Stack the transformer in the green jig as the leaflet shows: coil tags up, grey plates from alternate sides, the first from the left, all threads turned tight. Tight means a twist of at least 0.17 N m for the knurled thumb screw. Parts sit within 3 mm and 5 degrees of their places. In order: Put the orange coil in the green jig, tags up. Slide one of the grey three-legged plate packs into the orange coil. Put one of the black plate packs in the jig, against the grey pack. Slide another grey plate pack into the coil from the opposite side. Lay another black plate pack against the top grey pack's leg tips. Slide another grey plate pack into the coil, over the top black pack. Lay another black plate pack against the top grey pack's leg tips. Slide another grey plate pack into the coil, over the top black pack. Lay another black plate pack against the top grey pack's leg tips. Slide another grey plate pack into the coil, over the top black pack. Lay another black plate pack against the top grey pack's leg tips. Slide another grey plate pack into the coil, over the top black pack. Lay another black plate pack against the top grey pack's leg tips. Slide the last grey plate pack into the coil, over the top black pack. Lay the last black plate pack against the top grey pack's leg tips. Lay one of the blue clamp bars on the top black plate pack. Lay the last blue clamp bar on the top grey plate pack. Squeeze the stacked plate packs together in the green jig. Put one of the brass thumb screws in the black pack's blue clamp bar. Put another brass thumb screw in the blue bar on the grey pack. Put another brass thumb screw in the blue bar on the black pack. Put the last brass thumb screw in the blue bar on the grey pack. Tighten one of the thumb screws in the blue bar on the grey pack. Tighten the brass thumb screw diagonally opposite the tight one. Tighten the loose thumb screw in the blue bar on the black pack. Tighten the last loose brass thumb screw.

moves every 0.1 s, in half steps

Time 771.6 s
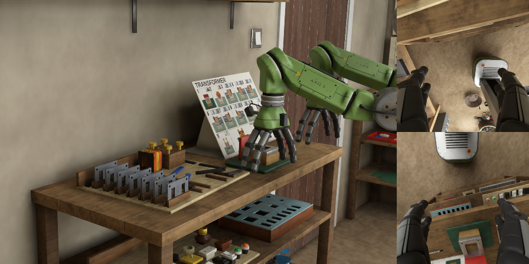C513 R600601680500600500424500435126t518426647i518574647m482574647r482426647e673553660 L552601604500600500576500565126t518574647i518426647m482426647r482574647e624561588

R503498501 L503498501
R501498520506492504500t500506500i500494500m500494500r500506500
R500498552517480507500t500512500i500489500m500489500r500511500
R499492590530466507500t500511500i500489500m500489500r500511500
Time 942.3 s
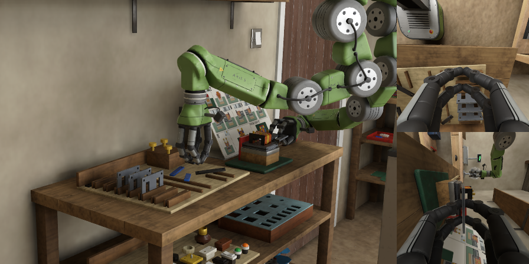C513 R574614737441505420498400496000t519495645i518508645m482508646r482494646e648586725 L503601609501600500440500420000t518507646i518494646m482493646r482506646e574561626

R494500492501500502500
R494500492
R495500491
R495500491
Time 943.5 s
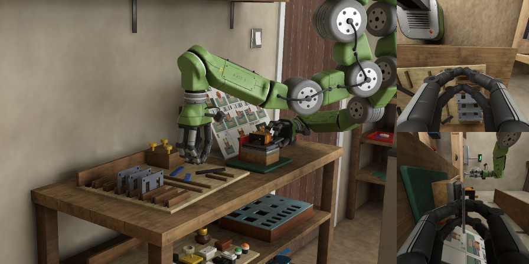C513 R569615732441505420498400495000t519495645i518508645m482508646r482494646e648586723 L503601609501600500440500420000t518507646i518494646m482493646r482506646e574561626

R494500492
R495500491
R495500491i500458467m500458466
R494500492
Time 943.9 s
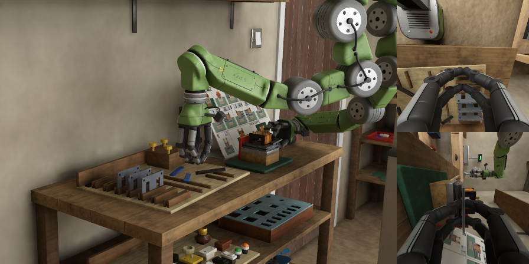C513 R568615730441505420498400495000t519494645i518508645m482508646r482494646e648587722 L503601609501600500440500420000t518507646i518494646m482493646r482506646e574561626

R494500492
R496502493
R498504496
R499502498
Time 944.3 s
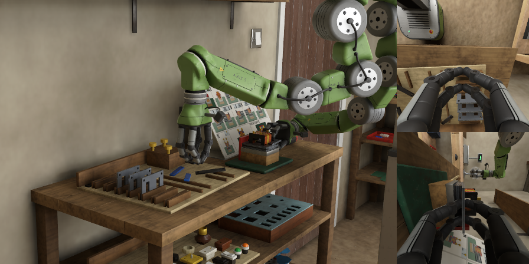C513 R567616728441504420499400495000t519494645i518508645m482508645r482494646e648587722 L503601609501600500440500420000t518507646i518494646m482493646r482506646e574561626

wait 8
Rt500522487i500465476m500465476r500534477
Rt500509496i500485493m500485493r500514493
Rt500499500i500500501m500500501r500500501
Ri500501500m500501500r500499500
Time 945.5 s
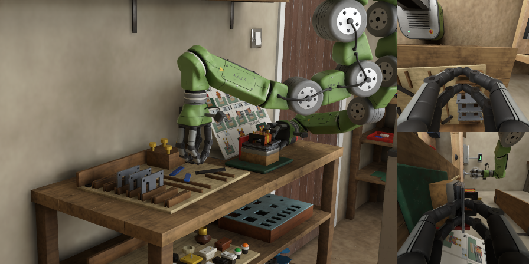C513 R567616728441505420498400496001t519492646i518509646m482509646r482492647e648587722 L503601609501600500440500420000t518507646i518494646m482493646r482506646e574561626

Rt500499499i500502499m500502499
Rt500499499i500502499m500502499r500499499
Rt500496500i500505500m500505500r500495499
Rt500490500i500509500m500509500r500489499
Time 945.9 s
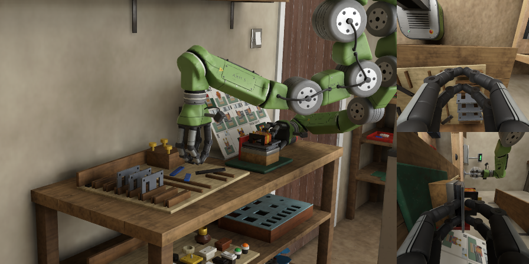C513 R566616728441505420498400495007t519490646i518512645m482512646r482489646e648587722 L502602609501600500440500420000t518507646i518494646m482493646r482506646e574561626

Ri500507501m500507501r500491500
Ri500504501
Rt500499501
R505500502502500499500
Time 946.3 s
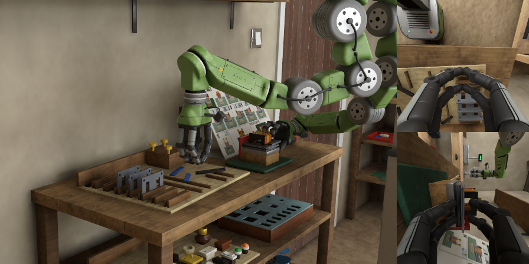C513 R567616728441505420498400495022t519481646i518519646m482518647r482481646e648587721 L503601609501600500440500420000t518507646i518494646m482493646r482506646e574561626

R508498507504500495500
R511498512510500493500
R514498518512500489500
R516498519515500486500
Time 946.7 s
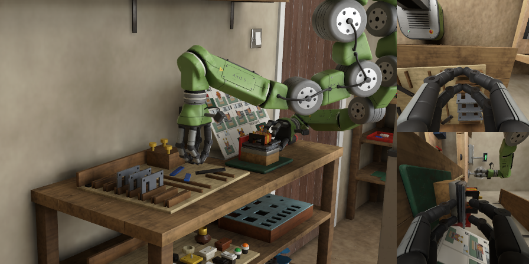C513 R568616731441513420493401489022t519481647i518519647m482518647r482481646e649586721 L502602609501600500440500420000t518507646i518494646m482493646r482506646e574561626

R516498519520500483500
R512500514524500481500
R508500507526500480500
R506502504527500482500
